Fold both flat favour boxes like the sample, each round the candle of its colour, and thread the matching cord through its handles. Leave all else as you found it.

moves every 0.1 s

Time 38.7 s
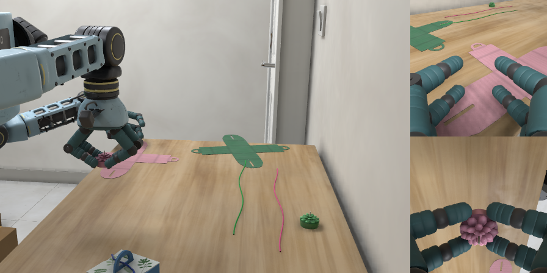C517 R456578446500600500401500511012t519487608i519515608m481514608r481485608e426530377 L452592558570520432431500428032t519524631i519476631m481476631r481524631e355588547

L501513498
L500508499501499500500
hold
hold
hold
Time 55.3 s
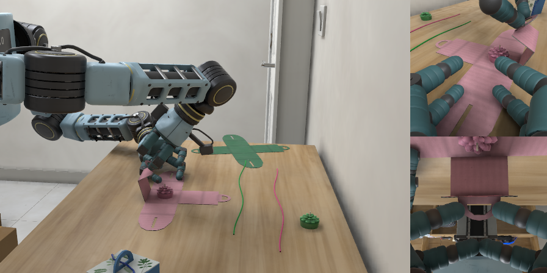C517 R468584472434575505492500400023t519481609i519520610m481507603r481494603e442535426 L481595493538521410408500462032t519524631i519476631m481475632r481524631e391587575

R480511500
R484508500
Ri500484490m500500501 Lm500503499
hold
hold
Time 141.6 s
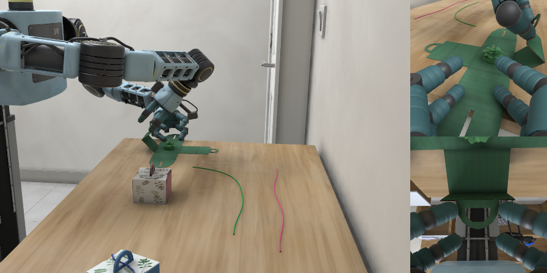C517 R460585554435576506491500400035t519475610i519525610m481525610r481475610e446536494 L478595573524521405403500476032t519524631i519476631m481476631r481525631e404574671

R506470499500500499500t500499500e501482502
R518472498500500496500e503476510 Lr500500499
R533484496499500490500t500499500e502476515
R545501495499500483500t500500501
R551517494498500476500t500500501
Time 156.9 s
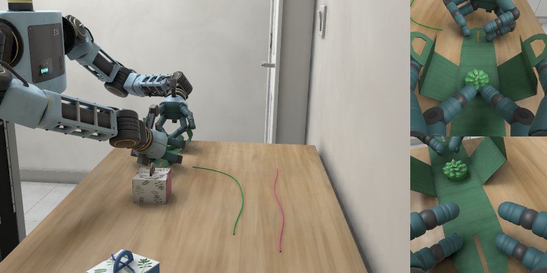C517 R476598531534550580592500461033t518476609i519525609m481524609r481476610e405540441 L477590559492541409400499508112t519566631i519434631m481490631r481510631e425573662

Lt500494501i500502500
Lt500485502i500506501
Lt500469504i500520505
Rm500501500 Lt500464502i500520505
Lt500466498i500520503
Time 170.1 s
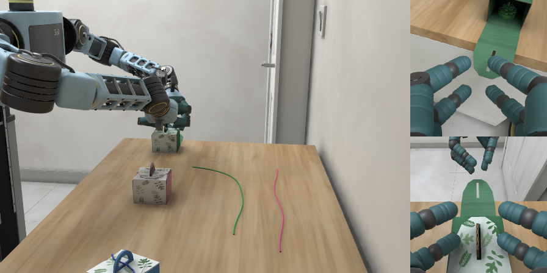C517 R475582557510547588599500489035t518474610i519525610m481526611r481474611e423540452 L480594597520550416403499477016t519517631i519484631m481484631r481516631e407548685

R494499453r500500499e467504476
R496508464e477505485
R497517480e489506494
R499522495e499510502
R499523503e503515506
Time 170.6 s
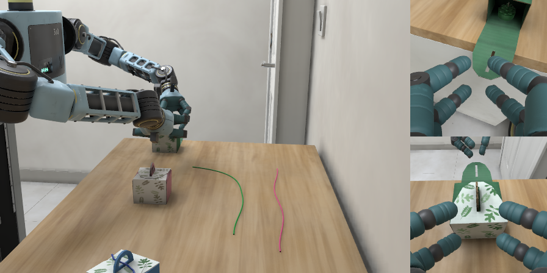C517 R474587546511546588599500488035t518474610i519525610m481526610r481474610e414542446 L479594597520550416403499477016t519517631i519484631m481484631r481516631e407549685

R500520507
R500516508
R500511507
hold
R499503501
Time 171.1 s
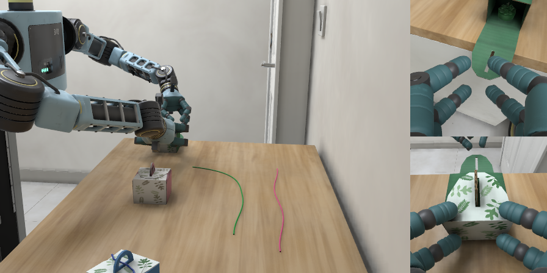C517 R475593548511546588599500488035t518474610i519525610m481526610r481475610e415547449 L479594597520550416403499477016t519517631i519484631m481484631r481516631e407548685

R499501498
R499501496
R499501494
R498501494
R499501494
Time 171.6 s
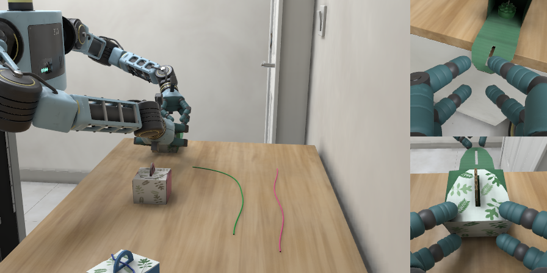C517 R474593547511546588599500488035t518474610i519525610m481526610r481475610e415547448 L479594597520550416403499477016t519517631i519484631m481484631r481516631e407549685

hold
Ri500501501
hold
hold
L499500490
L498500479500501499500
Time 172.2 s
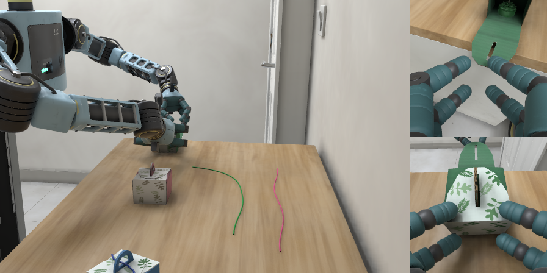C517 R474593546511546588599500488035t518474610i519526610m481526610r481475610e414547448 L479594597520550416403499477016t519517631i519484631m481484631r481516631e407549685

L497500470
L496498469
L497487476
R499502500i500501500 L498474483
R499502502t500499501 L498464485500504500500
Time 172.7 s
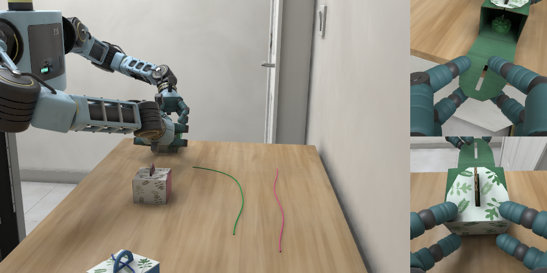C517 R474593546511546588599500488035t518474610i519526610m481526610r481475610e414547448 L478591586519550416403500478016t519517631i519484631m481484631r481516631e410554682

R499502505 L498461482500508500500
R500502506 L498462476500511500500
R500502506 L497466470499512500500
L496471464499512500500
R499501502 L496476461500512500500
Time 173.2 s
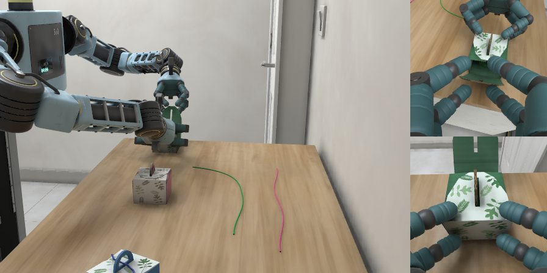C517 R475593548511546588599500488036t518474610i519526610m481526610r481475610e415547449 L477577576508550414400500491016t519517631i519484631m481484631r481516631e419558677

L496483460500512500500
L496489461500512500500
L496495464500510500500
L496499469499508500500
L497503474
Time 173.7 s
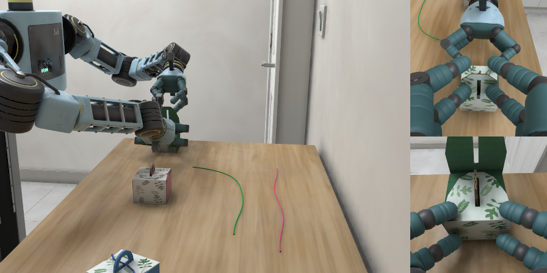C517 R475593548511546588599500488036t518474610i519526610m481526610r481475610e416547449 L476572560494550414400500507016t519517631i519484631m481484631r481516631e431565664

L497505479
Ri500501501 L498507483
L498508487
L498508489
R499501501500500500500 L499508492
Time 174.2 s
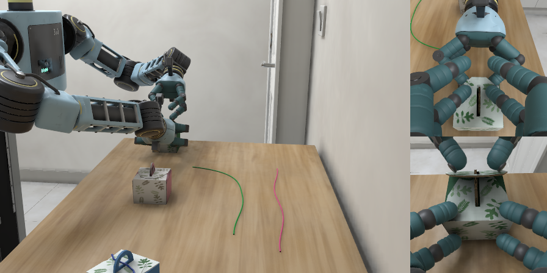C517 R475593548511546588599500488036t518474610i519526610m481526610r481475610e416547449 L475575553492550413400500509016t519517631i519484631m481484631r481516631e434567659

L499506495
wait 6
Ri500501500
Rt501499500
hold
hold
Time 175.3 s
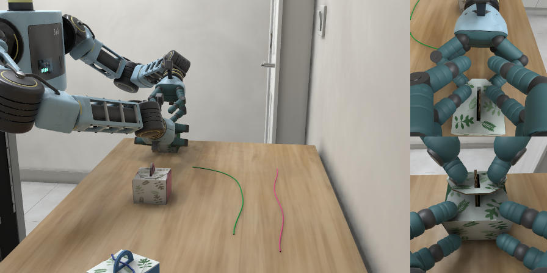C517 R475593548511545588599500488036t519474610i519526610m481526610r481475610e416547449 L475577551492549413400500509016t519517631i519484631m481484631r481516631e434568658

Rr500499501 L499503499
L498506497501500499500
L498509496
L498509496
Rt499500500 L499509496500500500500
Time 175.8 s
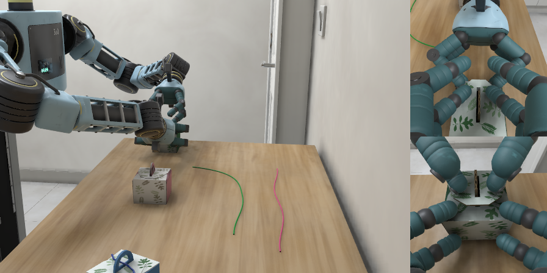C517 R475593548511546588599500488036t519474610i519526610m481526610r481475610e416547449 L475579550493550414400500509016t519517631i519484631m481484631r481516631e434569658

L499508497
Rr500499501 L499507498
L499505499
Lm500499500
Rt500499501
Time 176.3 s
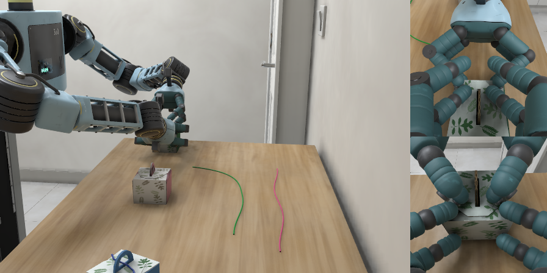C517 R475593548511546588599500488035t518474610i519526610m481526610r481474610e416547449 L475582550493550414400500509016t519517631i519484631m481484631r481516631e434570657

hold
Rr500498502
hold
Ri500501501 Lr500500501
R498499500t500503499i500496499m500496499r500503499 L499498500t500499500i500503499m500503499r500498500
R498495497 L499493500t500493498i500511496m500511496r500489496
R498488489m500496500 L500485503t500488495i500520491m500520491r500481491
R497478479t500506499i500494499m500495500r500504499 L500475507t500487494i500521490m500521490r500480490
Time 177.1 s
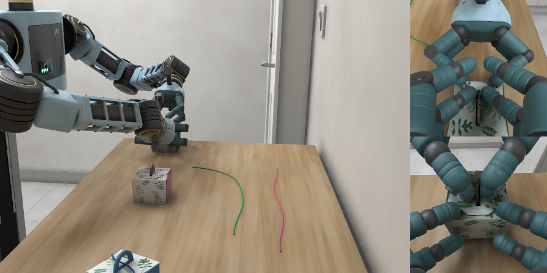C517 R474592547511546588599500488030t518477610i519523609m481522609r481477610e415547448 L475580550493550414400500509000t519510629i519494627m481493628r481508628e434569657

R500470473t500504498i500494497m500495497r500506497 L500474510500499500500t500505502i500491503m500492503r500508503
R507465474500501500500t500510493i500485490m500486490r500516490 L499480510501496500500i500488505m500489504r500510504
R515466476498506504500t500502499i500497499m500496499r500504499 L500489510502493501500t500506503m500488504r500511504
R522470476496515510500t500506497i500492496m500492496r500508496 L500494510503490501500m500494502r500505502
R523479477494524516500t500498503i500506505m500506505r500495505 L501496511503488501500m500500501r500500501
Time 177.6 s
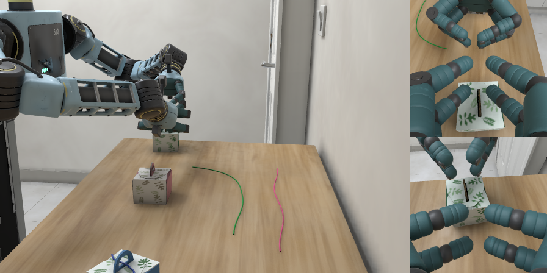C517 R478579537514548587598504482012t518484607i519512605m481512605r481487605e410540443 L475573554498552415400499502013t519515631i519486631m481483631r481517632e434566661

R521489479492530519500r500495504 L500495512503488501500r500498499
R518496482491533521500m500506504 L500496512503488501500m500502499r500498499
R516500483491534521500 L500496512503488501500m500501499
R517501484491534522500e508471504 L500496511504487501500e496495506
R517501484491534522500 L501496512504487501500e495491510
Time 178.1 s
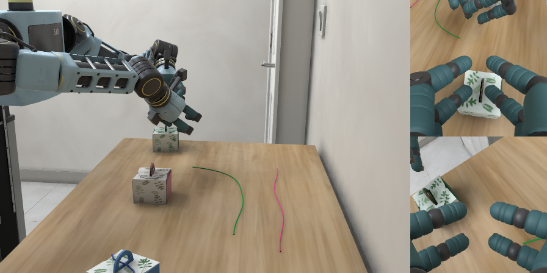C517 R486577529532563571580523444019t518482610i519518609m481517609r481482609e410530442 L476572558511555417401498486014t519515631i519485631m481485631r481515631e431562666

R517501484490535522500 L500496511504487501500e496490510
R517501483490535522500 L500496512503488501500
R518501484490535521500 L500496511503488501500
R518501484490535521500 L501495511503488501500
R518501484490535522500 L501495511504487500500
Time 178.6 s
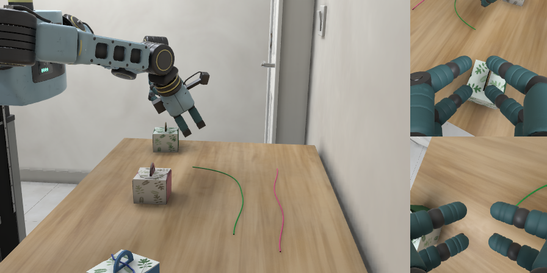C517 R495579521537583541529532410020t518482610i519518609m481518609r481482609e418519448 L477570563526560424406498466014t519515631i519485631m481485631r481515631e429559670

R518502484490534522500 L501495511504487501500
R518501484490534522500 L500496511503487501500
R518502484491534522500 L500496511503488501500
R518501485491534521500 L500496511503488501500
R518502485490534521500 L501496511504488501500
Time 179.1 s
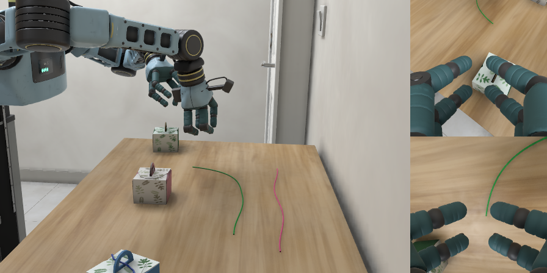C517 R503580513521597515474520405020t518482610i519518609m481518609r481482609e430514460 L478569568538564433413499450014t519515631i519485631m481485631r481515631e429557672

R517502486491532520500 L501496510503488501500
R515502487492527518500 L501496509503490500500
R510502491494520513500 L500497506502492500500
L499498503
hold
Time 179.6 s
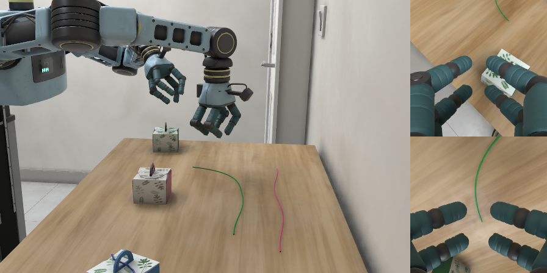C517 R508581508501600500440500420020t518482610i519518609m481518609r481482609e439515475 L479567572546567441421500439014t519515631i519485631m481485631r481515631e429556672

L498499500
hold
R499499500500500500500
hold
hold
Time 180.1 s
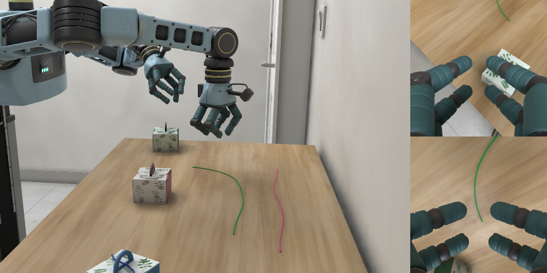C517 R508581508500600500439500421020t518482610i519518609m481518609r481482609e439515475 L479567572546567441421500438014t519515631i519485631m481485631r481515631e429556672

hold
hold
R499500499 L498500499
R499500498
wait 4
R499512501t500502499i500498499m500498499r500502499
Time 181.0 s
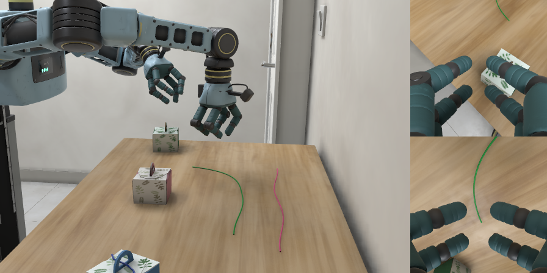C517 R508581507500600500439500421020t518482610i519518609m481518609r481482609e439515475 L479567572546567441421500438014t519515631i519485631m481485631r481515631e429556672

R499526502t500504497i500495497m500495497r500505497
R499541503t500502499i500498499m500498499r500502499
R500548504t500503498i500495498m500495498r500505498e506521508 L499499499
R500546503t500499502i500501502m500501502r500499502e506520509
R499539503m500502502
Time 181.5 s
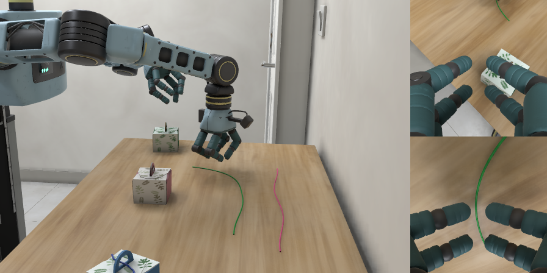C517 R509596509500600500439500421012t518486608i519514607m481513607r481486607e441522477 L479567571546567442421500438014t519515631i519485631m481485631r481515631e429556672

R498528501
R498519501t500499500
R499511500
R499505500501499500500
L499500500
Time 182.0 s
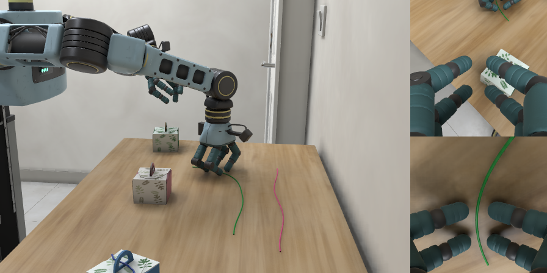C517 R509604509500600500440500420016t518484609i519516609m481516609r481485609e442526478 L478567571546567441421500438014t519515631i519485631m481485631r481515631e429556671

hold
R499501500500500500500r500499500
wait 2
Rt500505500i500496500m500495500r500504500
hold
Ri500496500r500505500
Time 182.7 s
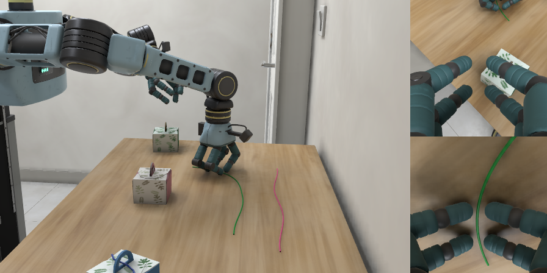C517 R509604509500600500440500420008t518488608i519513608m481512608r481487608e442526478 L478567571546567441421500438014t519515631i519485631m481485631r481515631e429556672

Rt500504501i500496501m500496501r500504501
Rt500504501i500496501m500496501r500504501
Rt500504501i500496501m500496501r500504501
Rt500505500i500495500m500495500r500505500
Rt501500500i500499500m500499500r500501500
Rt500505495i500491493m500491493r500509493
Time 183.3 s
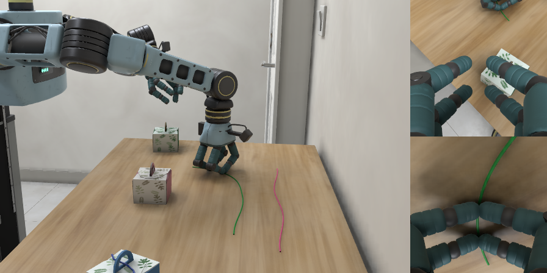C517 R509604509500600500440500420000t519494609i519507609m481507609r481493609e442526478 L478567571546567441421500438014t519515631i519485631m481485631r481515631e429556672

Rt500511490i500483485m500484485r500516485
Rt500514487i500480479m500480479r500520479
Rt500513489i500481481
R499498500m500481481r500519481 L499500494500499500500
R499495500 L498502482500496500500
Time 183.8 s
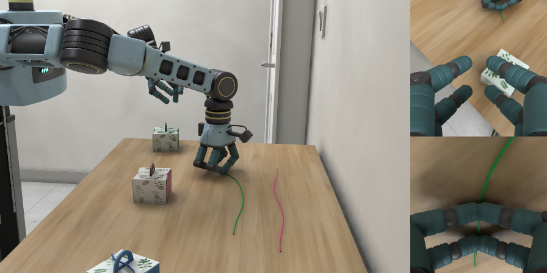C517 R509604509500600500440500420000t519496607i519505607m481505607r481495607e442526478 L478567571546567441421500438014t519515631i519485631m481485631r481515631e430556671

R499490499 L498504469500492499500
R499484499 L498506457499488498500
R499476500500498500500 L498506451499486498500
R499468503500496500500 L497506448498486498500
R500462507500490500500 L496506447498486498500
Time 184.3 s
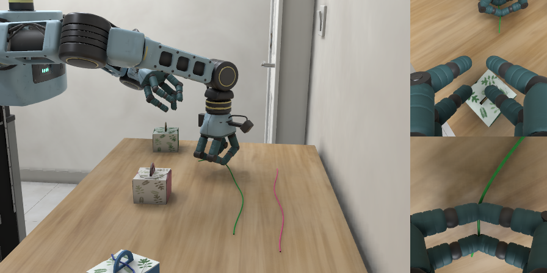C517 R509597509500600500441500419000t519496607i519505607m481505608r481495608e441523478 L479570555555566449432500427014t519515631i519485631m481485631r481515631e441566652

R500458512500483500500 L496506447498486498500
R501463518500476500500 L496506447498485498500e521502435
R502475522500471500500 L496506447499485498500e523489439
R503488523500470500500 L497506451499486497500e523477446
R503495520500473500500 L498505458499489497500e520473454
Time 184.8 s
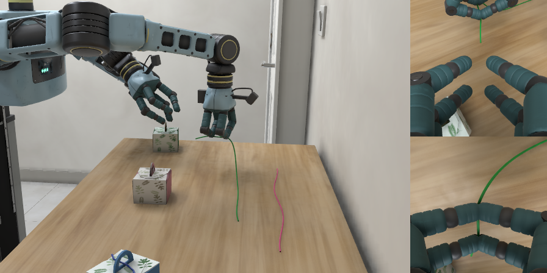C517 R510585516500600500470500405000t519496607i519505607m481505608r481495608e442518481 L478573533566563460448500414014t519515631i519485631m481485631r481515631e450566626

R502498515500480500500 L498503470499492498500e514477468
R500499509500488500500
L498500494
L499500499
hold
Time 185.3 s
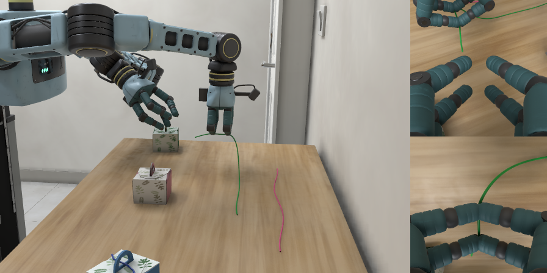C517 R511584520500600500488500401000t519496607i519505607m481505608r481495608e443519484 L478574526570562464454500411014t519515631i519485631m481485631r481515631e454560617

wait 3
L499500501
R498499501
hold
hold
R499499501
hold
hold
B499501500
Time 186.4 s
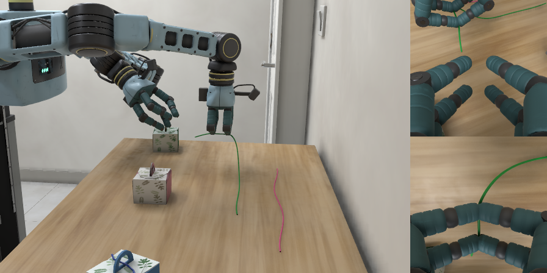C517 R511584520500600500488500401000t519496607i519505607m481505608r481495608e443519484 L478574526570562464454500411014t519515631i519485631m481485631r481515631e453560617

B495508500
B488520500
L498498504 B481534500
B475543500
B473547500
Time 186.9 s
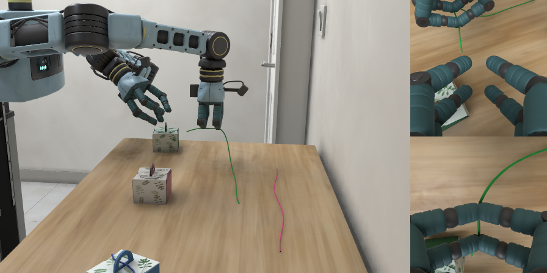C517 R504584536500600500488500401000t519496607i519505607m481505608r481495608e438518498 L471574542570562464454500411014t519515631i519485631m481485631r481515631e448560631

B474545500
B479537500
B486524500
hold
hold
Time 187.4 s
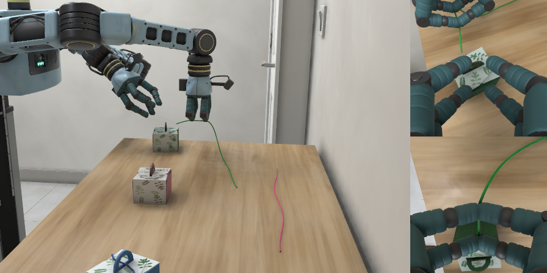C517 R497584551500600500488500401000t519496607i519505607m481505608r481495608e430519515 L465574557570562464454500411014t519515631i519485631m481485631r481515631e440560648

R500501496
hold
hold
hold
hold
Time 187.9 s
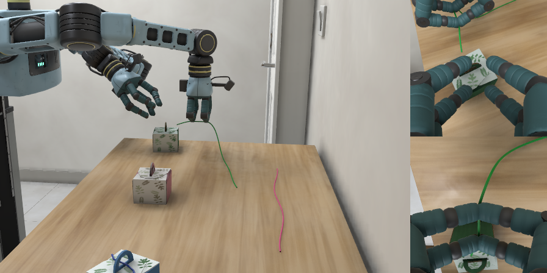C517 R498584550500600500488500401000t519496607i519505607m481505608r481495608e430518514 L465574556570562464454500411014t519515631i519485631m481485631r481515631e441560647

hold
hold
hold
hold
R495499503500497500500 L499501501500499500500t500499500
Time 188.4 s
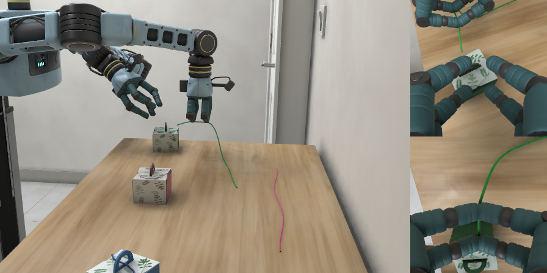C517 R498584550500600500488500401000t519496607i519505607m481505608r481495608e430519515 L465574556570562464454500411014t519515631i519485631m481485631r481515631e441560648

R492501504500494500500 L500503500500498500500e501498499
R489502506500491501500 L501505500500497500500e502496499
R487504507500489503500 L501505500500497500500e503494499
R486505507500489506500 L502506500500496500500e503494498
R486506507500490508500 L502506500500496500500e503494498
